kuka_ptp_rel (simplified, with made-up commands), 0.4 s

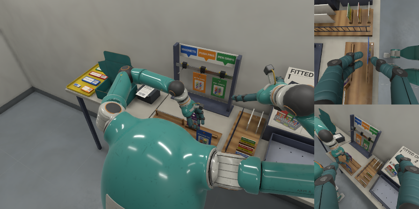R joints 51 94 46 132 -59 93 -65, 270 -240 507, 72 44 -54, 64 -73 24, 126, tips 0 -75 146, 12 74 147, -12 74 147. L joints 89 49 -63 131 -102 71 -80, 339 -28 168, 11 -46 -88, -99 0 -12, 17, tips 0 18 145, 12 -16 147, -12 -16 146. Torso joints 462. Base. Camera -371 -276 983, 61 42 -67, 51 -86 -7

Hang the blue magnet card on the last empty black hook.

R: PTP_REL {A1 -0.01, A2 0.03, A3 -0.05, A4 0.00, A5 -0.02, A6 -0.05, A7 -0.01}
L: PTP_REL {A1 -1.07, A2 -0.22, A3 -0.83, A4 -0.08, A5 -1.52, A6 -0.49, A7 -0.20}
L: GRIP(16.7)
